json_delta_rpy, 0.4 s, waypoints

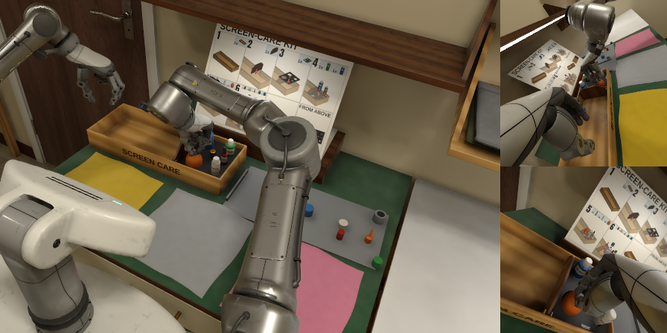R 657 150 92, 0 0 -100, 98 -18 0, 2, tips 17 40 134, 26 58 136, 6 58 134, -11 47 61. L 621 411 190, -1 0 -100, -50 86 0, 35, tips 14 -25 134, 25 -76 135, 7 -76 135, -11 -43 71. Base. Camera -114 -281 800, 72 24 -65, 39 -92 9

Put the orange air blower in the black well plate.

{"right": {"position": {"x": -0.5, "y": -0.1, "z": -5.2}, "grip": 0.00, "thumb": {"thumb_x": -4.0, "thumb_y": 11.1, "thumb_z": -3.8}, "index": {"index_x": -1.1, "index_y": -7.0, "index_z": -2.1}, "middle": {"middle_x": -0.4, "middle_y": -1.1, "middle_z": -0.4}, "ring": {"ring_x": 0.0, "ring_y": 0.0, "ring_z": -0.1}}, "left": {"thumb": {"thumb_x": -0.3, "thumb_y": 0.2, "thumb_z": 0.0}, "index": {"index_x": 0.2, "index_y": 0.2, "index_z": 0.0}, "middle": {"middle_x": 0.2, "middle_y": 0.0, "middle_z": 0.1}, "ring": {"ring_x": 0.0, "ring_y": 0.0, "ring_z": 0.1}}, "base": {"forward": 0.2, "left": -0.1, "turn_left": 0.0}}
